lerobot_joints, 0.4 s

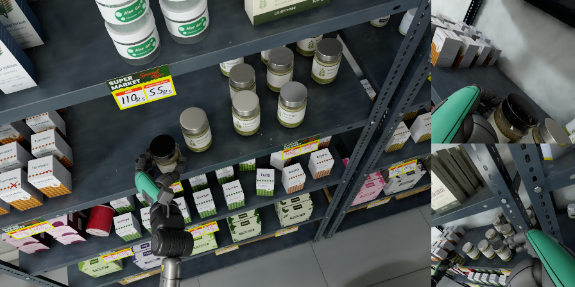R joints 64 58 -8 113 -85 84 -98, 413 -190 308, 8 89 -45, 98 -14 -11, 96, tips 15 -12 123, 21 106 124, 4 106 125, -13 107 122, -28 104 102. L joints 41 65 -34 105 35 -37 117, 626 299 82, 68 -65 -34, -69 -72 1, 53, tips 15 -12 124, 21 -80 125, 4 -81 125, -13 -80 121, -28 -76 109. Torso joints 402. Camera 183 292 840, 48 -12 -87, -40 -91 -10
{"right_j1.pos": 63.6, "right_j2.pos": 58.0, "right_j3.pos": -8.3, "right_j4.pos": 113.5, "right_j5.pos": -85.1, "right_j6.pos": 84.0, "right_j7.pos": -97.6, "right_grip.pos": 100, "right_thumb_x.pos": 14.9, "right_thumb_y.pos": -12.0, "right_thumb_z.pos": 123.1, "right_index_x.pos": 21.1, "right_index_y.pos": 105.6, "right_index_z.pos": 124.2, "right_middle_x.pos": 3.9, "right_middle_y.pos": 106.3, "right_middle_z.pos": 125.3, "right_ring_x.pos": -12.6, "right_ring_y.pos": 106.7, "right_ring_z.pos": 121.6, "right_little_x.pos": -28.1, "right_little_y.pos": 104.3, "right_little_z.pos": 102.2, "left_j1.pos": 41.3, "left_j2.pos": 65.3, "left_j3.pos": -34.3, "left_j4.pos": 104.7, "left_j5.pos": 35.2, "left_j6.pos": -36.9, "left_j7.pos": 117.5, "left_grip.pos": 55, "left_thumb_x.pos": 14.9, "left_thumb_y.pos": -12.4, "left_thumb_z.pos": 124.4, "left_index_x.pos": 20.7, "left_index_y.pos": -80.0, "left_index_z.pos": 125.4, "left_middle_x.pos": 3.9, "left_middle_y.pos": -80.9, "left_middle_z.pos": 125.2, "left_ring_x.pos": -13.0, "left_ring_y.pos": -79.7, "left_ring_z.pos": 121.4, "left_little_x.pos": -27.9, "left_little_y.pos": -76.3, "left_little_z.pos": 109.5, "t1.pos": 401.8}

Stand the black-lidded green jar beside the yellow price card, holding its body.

{"right_j1.pos": 63.3, "right_j2.pos": 58.2, "right_j3.pos": -8.0, "right_j4.pos": 113.7, "right_j5.pos": -85.0, "right_j6.pos": 83.9, "right_j7.pos": -97.6, "right_grip.pos": 100, "right_thumb_x.pos": 14.9, "right_thumb_y.pos": -12.0, "right_thumb_z.pos": 123.1, "right_index_x.pos": 21.1, "right_index_y.pos": 105.6, "right_index_z.pos": 124.3, "right_middle_x.pos": 3.9, "right_middle_y.pos": 106.3, "right_middle_z.pos": 125.3, "right_ring_x.pos": -12.6, "right_ring_y.pos": 106.7, "right_ring_z.pos": 121.6, "right_little_x.pos": -28.1, "right_little_y.pos": 104.3, "right_little_z.pos": 102.2, "left_j1.pos": 47.0, "left_j2.pos": 57.9, "left_j3.pos": -38.0, "left_j4.pos": 90.7, "left_j5.pos": 38.6, "left_j6.pos": -32.5, "left_j7.pos": 108.2, "left_grip.pos": 40, "left_thumb_x.pos": 16.3, "left_thumb_y.pos": -39.4, "left_thumb_z.pos": 119.3, "left_index_x.pos": 20.1, "left_index_y.pos": -64.6, "left_index_z.pos": 123.4, "left_middle_x.pos": 3.9, "left_middle_y.pos": -72.2, "left_middle_z.pos": 123.3, "left_ring_x.pos": -12.6, "left_ring_y.pos": -75.8, "left_ring_z.pos": 121.7, "left_little_x.pos": -27.9, "left_little_y.pos": -76.2, "left_little_z.pos": 109.5, "t1.pos": 402.8}
